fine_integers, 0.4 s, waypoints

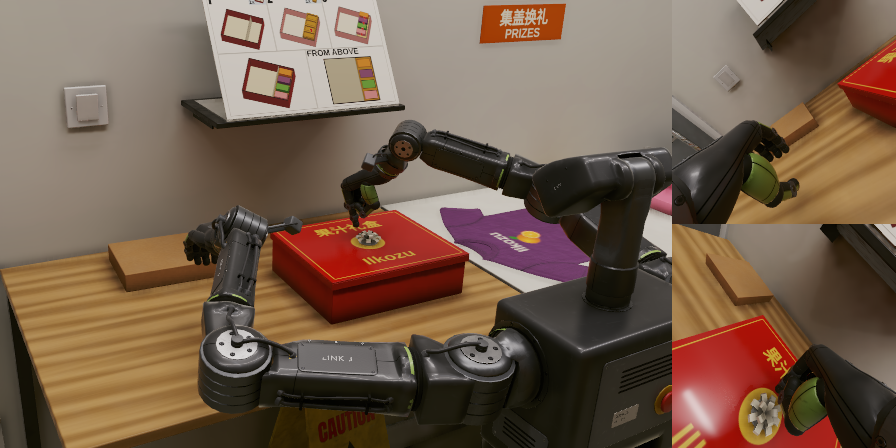R 656 23 130, -1 0 -100, 94 35 -1, 0, tips 21 44 80, 17 48 124, 6 44 74, -10 40 66, -22 38 60. L 594 364 116, 37 -2 -93, -93 3 -37, 40, tips 15 -20 124, 21 -74 125, 4 -75 125, -12 -75 121, -28 -77 109. Base. Camera -619 845 731, 79 -48 -37, -50 -86 4
65569,2339,12977,-17863,-25790,142,0,2140,4390,8037,1722,4758,12446,583,4400,7403,-992,3976,6631,-2179,3824,5964,59363,36421,11584,-19887,20528,-3973,3964,1463,-1978,12392,2088,-7422,12522,426,-7462,12547,-1217,-7527,12132,-2802,-7668,10913,0,0,0

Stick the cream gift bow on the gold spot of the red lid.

65569,2339,11777,-17948,-25771,100,0,2177,4421,8122,1697,4809,12486,581,4400,7393,-990,3994,6649,-2208,3820,6056,59352,36369,11593,-19883,20527,-3969,3977,1476,-1952,12394,2085,-7429,12520,429,-7469,12543,-1214,-7535,12130,-2792,-7615,10911,8,26,1
